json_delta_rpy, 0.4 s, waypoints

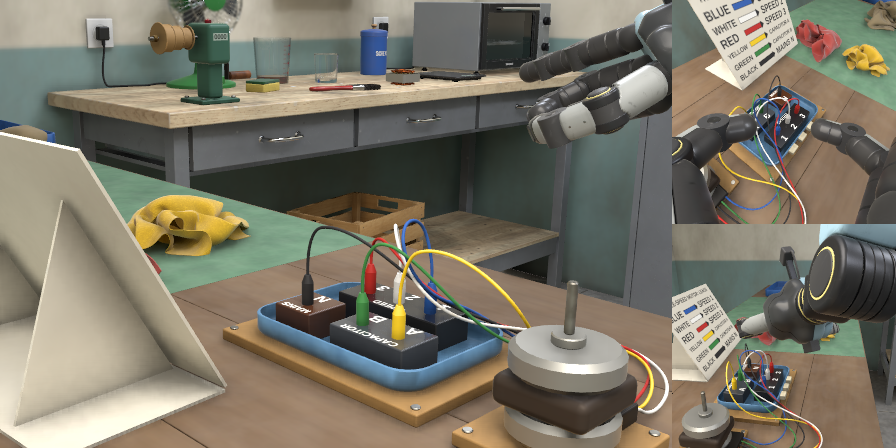R 686 43 230, 71 -54 -44, -59 -81 4, 51, tips 0 -38 161, 30 123 159, 0 36 163, -30 124 157. Base. Camera 1174 658 333, -41 -88 -25, -91 42 1

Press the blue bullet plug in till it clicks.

{"done": true}
